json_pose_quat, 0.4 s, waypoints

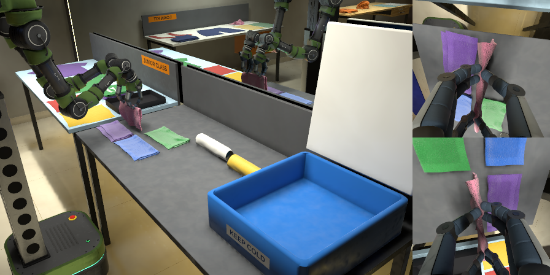R 549 -89 950, -14 0 -99, -99 1 14, 0, tips 0 -8 145, 12 7 145, -12 7 146. L 554 45 949, -15 0 -99, 99 -1 -15, 0, tips 0 8 146, 12 -8 146, -12 -9 147. Base. Camera -242 -1892 1644, 52 74 -42, 81 -59 -4
{"right": {"position": [0.549, -0.089, 0.950], "rotation": [0.051, 0.702, -0.708, -0.051], "gripper": 0.000, "thumb": [0.000, -0.008, 0.145], "index": [0.012, 0.007, 0.145], "middle": [-0.012, 0.007, 0.146]}, "left": {"position": [0.554, 0.045, 0.949], "rotation": [0.054, -0.707, -0.703, 0.051], "gripper": 0.000, "thumb": [0.000, 0.008, 0.146], "index": [0.012, -0.008, 0.146], "middle": [-0.012, -0.009, 0.147]}, "base": [0.000, 0.000, 0.000]}

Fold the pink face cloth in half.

{"right": {"position": [0.569, -0.089, 0.956], "rotation": [0.075, 0.701, -0.706, -0.072], "thumb": [0.000, 0.015, 0.131], "index": [0.012, -0.010, 0.137], "middle": [-0.012, -0.012, 0.137]}, "left": {"position": [0.573, 0.045, 0.955], "rotation": [0.076, -0.705, -0.702, 0.070], "thumb": [0.000, -0.019, 0.130], "index": [0.012, 0.011, 0.136], "middle": [-0.012, 0.012, 0.136]}}
